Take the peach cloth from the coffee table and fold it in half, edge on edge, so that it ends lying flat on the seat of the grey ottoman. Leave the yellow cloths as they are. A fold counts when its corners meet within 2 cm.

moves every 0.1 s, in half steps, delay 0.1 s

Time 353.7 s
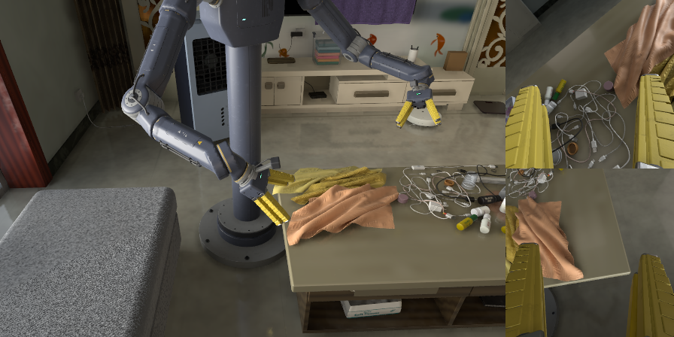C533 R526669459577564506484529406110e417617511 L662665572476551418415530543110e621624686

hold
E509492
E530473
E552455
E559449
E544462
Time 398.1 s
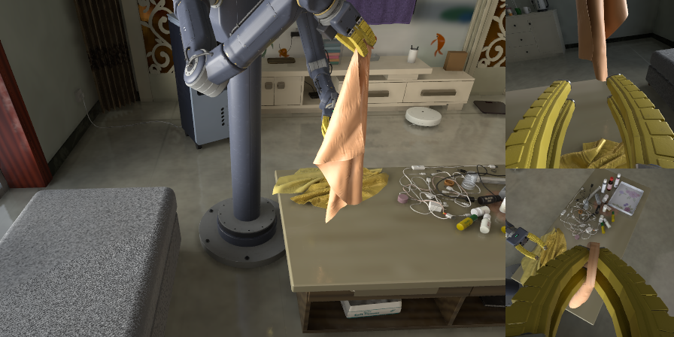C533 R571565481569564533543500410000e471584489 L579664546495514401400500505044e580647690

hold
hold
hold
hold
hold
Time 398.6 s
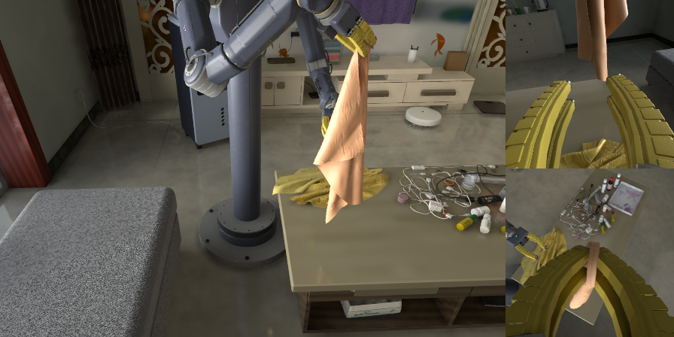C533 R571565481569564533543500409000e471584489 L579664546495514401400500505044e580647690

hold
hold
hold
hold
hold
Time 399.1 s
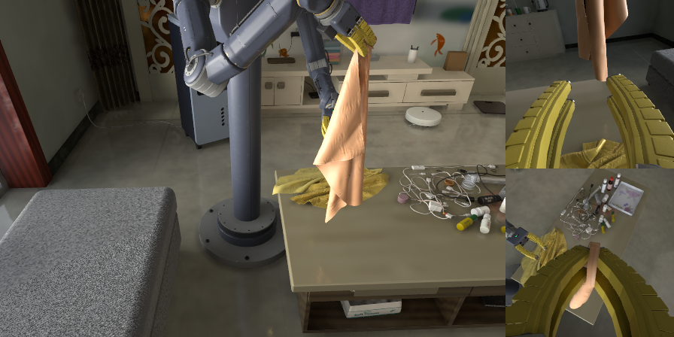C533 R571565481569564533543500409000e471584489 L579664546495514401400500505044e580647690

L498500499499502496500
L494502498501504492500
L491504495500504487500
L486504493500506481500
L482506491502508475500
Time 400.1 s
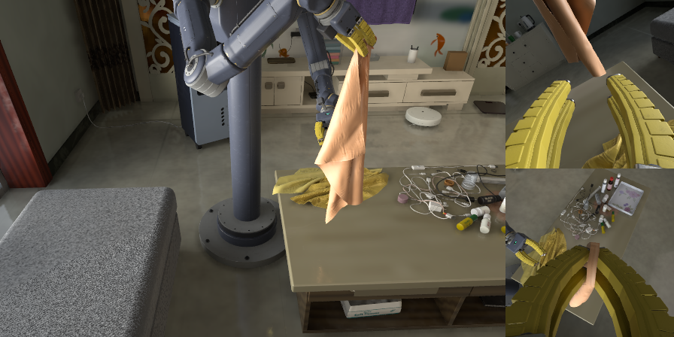C533 R571565481569564533543500409000e471584489 L571667543489520403410539518044e582648686

L469514487502520446500e514500478
L468516489502522441500e514500478
L470516489499524436500e515500476
L470516489499526432500e518498474
L470516489500528430500e519498471
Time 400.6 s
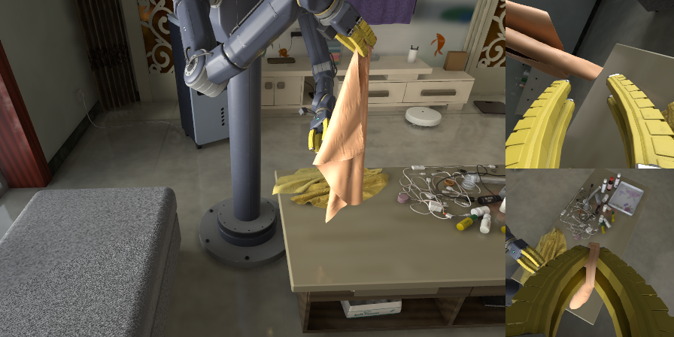C533 R571565481569564533543500409000e471584489 L562671539484529406450580533044e585648680

L472518490499530425500e519498471
L474518489497532420500e520496469
L478516490497532418500e520496467
L482516490496534416500e520496467
L484514490495536413500e520494467
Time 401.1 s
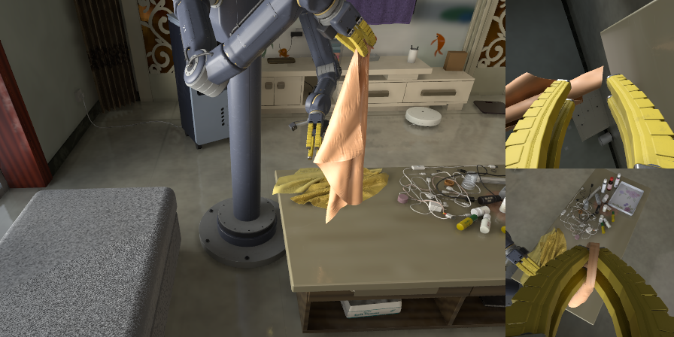C533 R571565481569564533543500410000e471584489 L556676536483541410527590535044e590647673

L486512491495536413500e520494467
L491510490494536411500e521492465
L495508490494538409500e521492465
L499506491495538407500e521490465
L503504491495536407500e521490465
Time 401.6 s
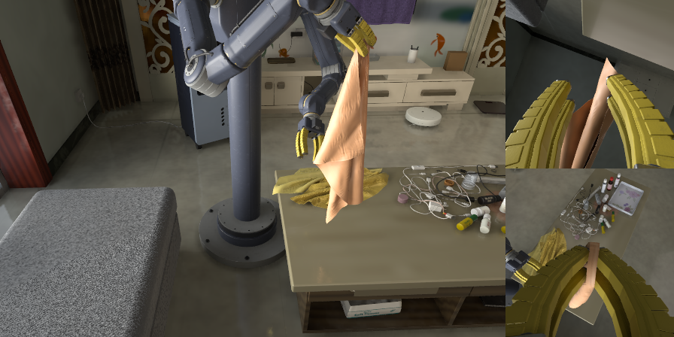C533 R571565481569564533543500409000e471584489 L553679533491548413593535509044e595646664

L506502489495536407500e520488467
L508502490496536409500e520488467
L512502491498536410500e522486468
L513500494500534411500e521486469
L515500495500534411500e520486469
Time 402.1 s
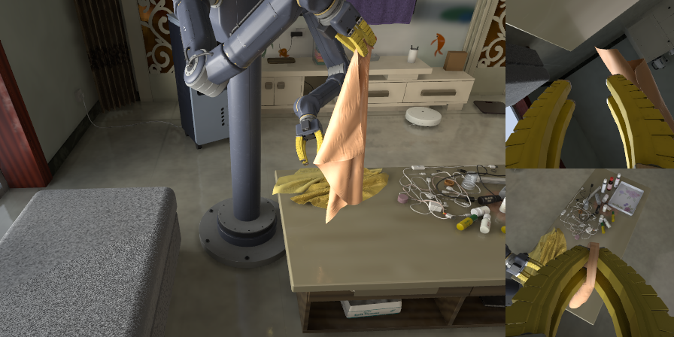C533 R571565481569564533543500409000e471584489 L555679531503548412584451476044e601642654

L517498493502532411500e520484469
L520496492501530413500e520484469
L518494492502528416500e519484471
L519492494502528418500e518484473
L519490494503526420500e518482474
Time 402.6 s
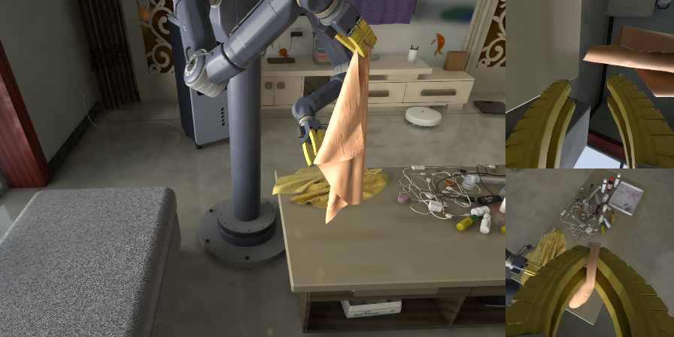C533 R571565481569564533543500409000e471584489 L560678529515542410512409460044e607638646

L518488496502522422500e518484474
L517484495502520424500e515484476
L517484495502518429500e514484478
L517484495503516433500e514484479
L514484496501514437500e513486481
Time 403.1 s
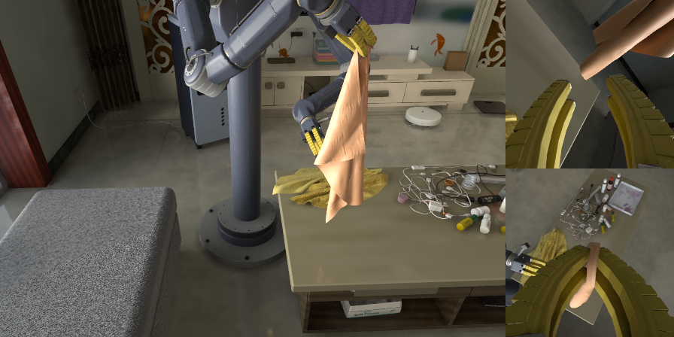C533 R571565481569564533543500409000e471584489 L565674528523530407442428462044e612633640

L513484498502512441500e512486483
L511484498502510448500e512486485
L511484498500510451500e511488487
L510484497501508456500
L509486499500506460500
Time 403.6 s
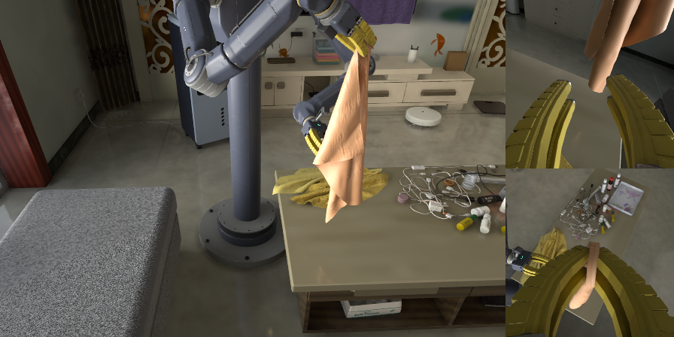C533 R571565481569564533543500409000e471584489 L568670527526519405410469469044e615629635

L504488499499506466500
L504490499500504470500
L504492499500502477500
L504494499500502483500
L503496499500502487500
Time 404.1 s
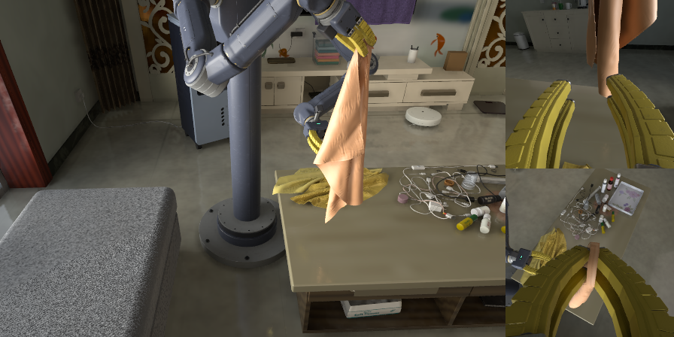C533 R571565481569564533543500409000e471584489 L570667527526511404404495473044e617627633

L500498500
L500498500501500498500
hold
hold
hold
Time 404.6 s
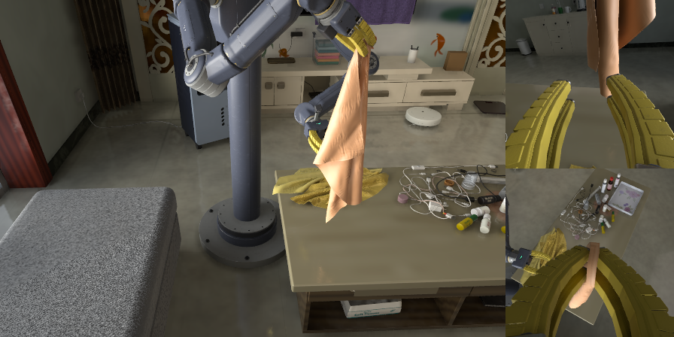C533 R571565481569564533543500409000e471584489 L570666527526511404404500474044e617626632

hold
hold
hold
hold
hold
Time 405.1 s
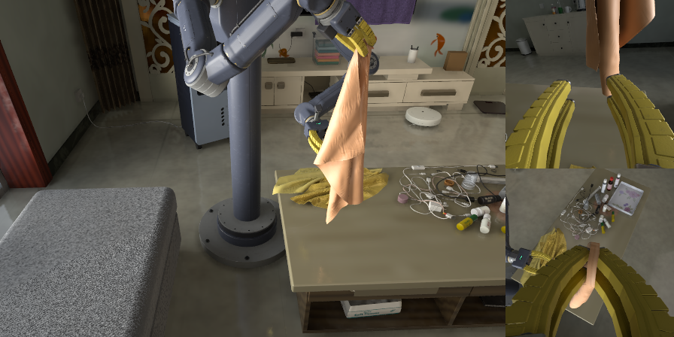C533 R571565481569564533543500409000e471584489 L570666527526511404404500473044e617626632

hold
hold
hold
L499500497500500500487
L500504477498496499500
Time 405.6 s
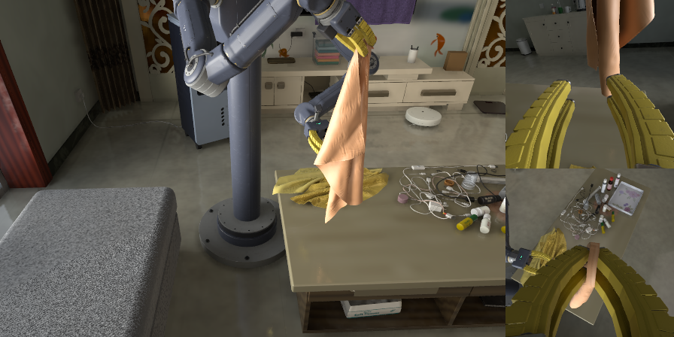C533 R571565481569564533542500409000e471584489 L570667527526511404404500473044e617626632

L502508454498492499500
L502510446498492499500
L502510446498492499500
L502510446500490500500
L502510448500490500500
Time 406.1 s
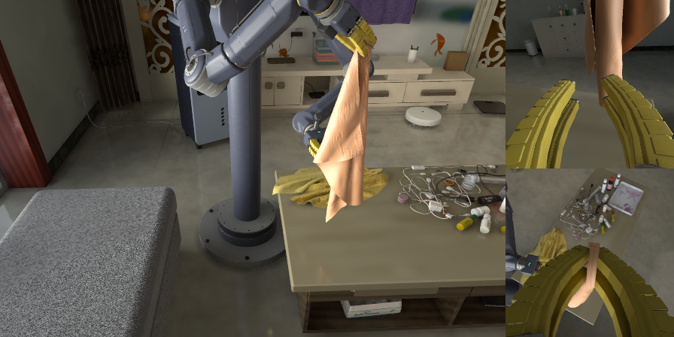C533 R571565481569564533543500410000e471584489 L571669514533508406406500467033e611629625

L503506469
L501502492
hold
hold
hold
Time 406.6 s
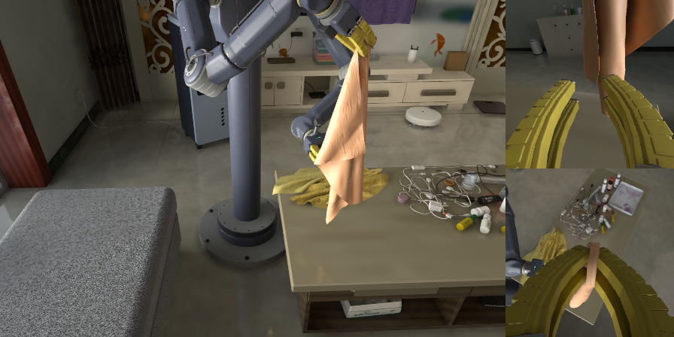C533 R571565481569564533543500410000e471584489 L571670509536508407407500464033e606631620

hold
hold
hold
hold
hold
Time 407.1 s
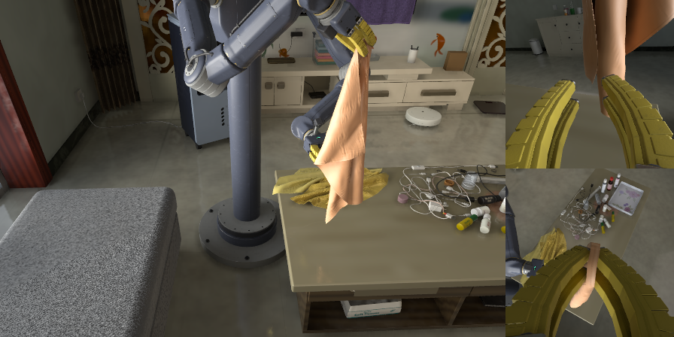C533 R571565481569564533543500409000e471584489 L571670509536509407407500464033e606631620

hold
hold
hold
hold
hold
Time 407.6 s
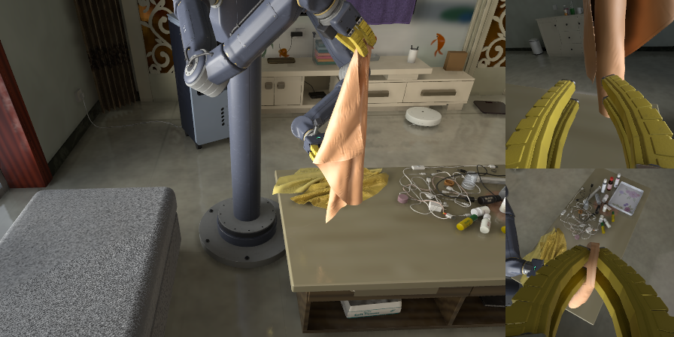C533 R571565481569564533543500409000e471584489 L571670509536509407407500464033e606631620

hold
hold
hold
hold
hold
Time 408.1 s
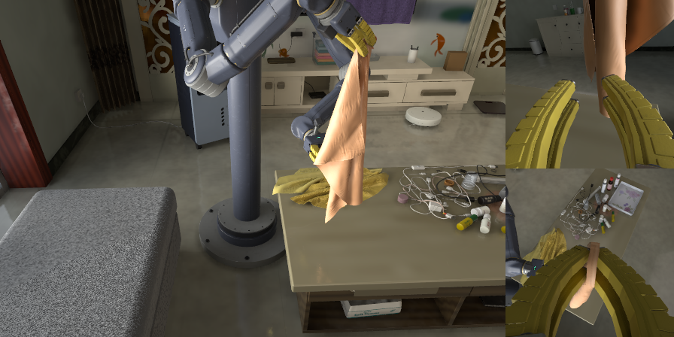C533 R571565481569564533543500410000e471584489 L571670509536509407407500464033e606631620

hold
hold
hold
hold
hold
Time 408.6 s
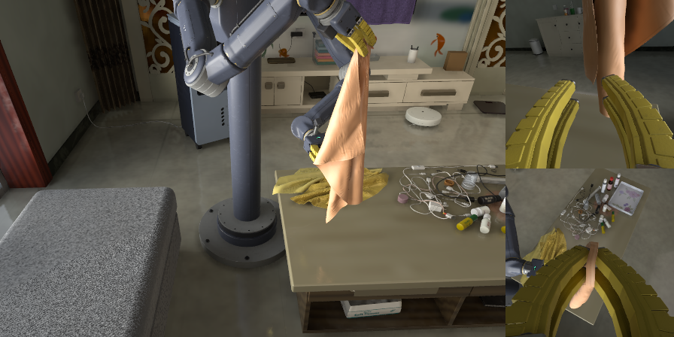C533 R571565481569564533543500409000e471584489 L571670509536509407407500464033e606631620

hold
hold
hold
hold
hold
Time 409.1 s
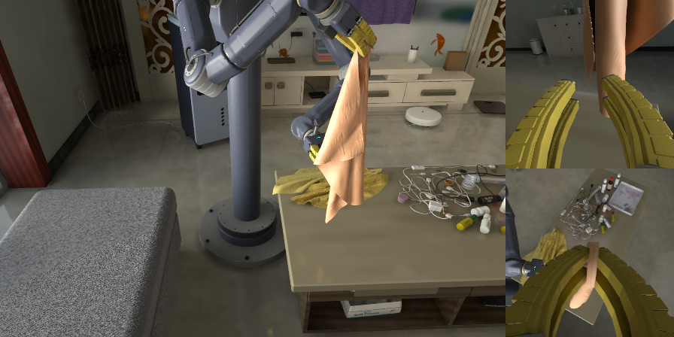C533 R571565481569564533543500410000e471584489 L571670509536509407407500464033e606631620

hold
hold
hold
hold
hold
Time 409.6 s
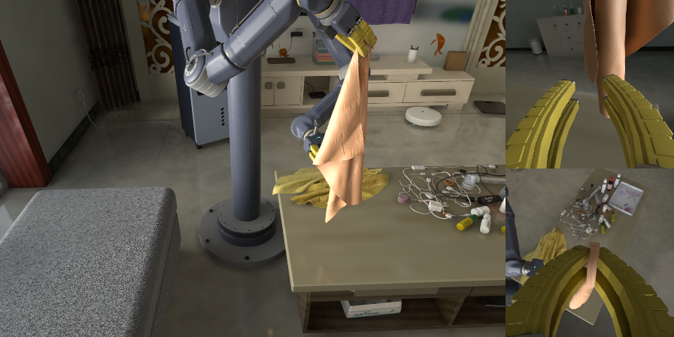C533 R571565481569564533543500409000e471584489 L571670509536509407407500464033e606631620

hold
hold
hold
hold
hold
